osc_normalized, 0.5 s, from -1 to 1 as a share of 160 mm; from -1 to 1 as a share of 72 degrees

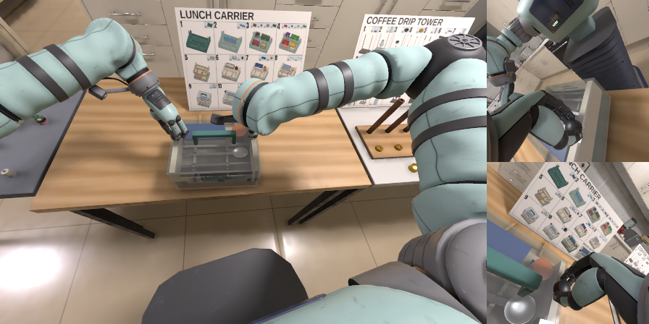R 476 -161 125, 0 0 -100, 87 -50 0, 18, tips 13 23 104, 18 53 105, 3 54 105. L 515 44 125, -1 0 -100, 75 66 -1, 19, tips 13 -22 104, 17 -53 105, 3 -54 105. Base. Camera 183 -23 507, 47 -19 -86, -28 -96 6

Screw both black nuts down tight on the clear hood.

[0.000, 0.000, 0.000, 0.000, 0.000, 0.000, 0.25, -0.009, -0.135, 0.026, 0.007, 0.109, 0.025, 0.000, 0.077, 0.015, 0.000, 0.000, 0.000, 0.000, 0.000, 0.000, 0.24, 0.010, 0.116, 0.020, 0.002, -0.102, 0.020, -0.004, -0.084, 0.019, 0.000, 0.000, 0.000]
